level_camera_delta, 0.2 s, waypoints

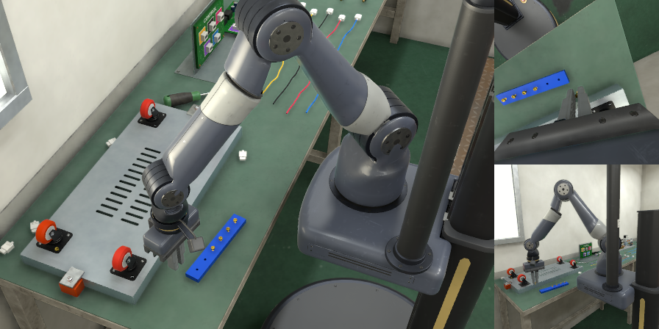R -141 1010 750, 0 100 1, -57 1 -82, 8. Base. Camera 1049, 0 70 71, 100 0 0

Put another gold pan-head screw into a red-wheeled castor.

R457490474499500500492
